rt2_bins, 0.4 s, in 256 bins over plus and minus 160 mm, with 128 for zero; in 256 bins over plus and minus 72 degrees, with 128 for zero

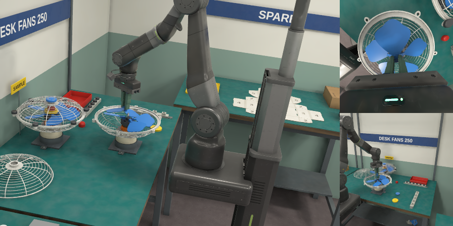R 418 -159 197, 0 0 -100, 85 -52 0, 11. Base. Camera 60 1419 865, 10 -92 -39, -98 -15 12

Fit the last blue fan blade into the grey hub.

0 128 130 117 128 129 127 255 128 128 128
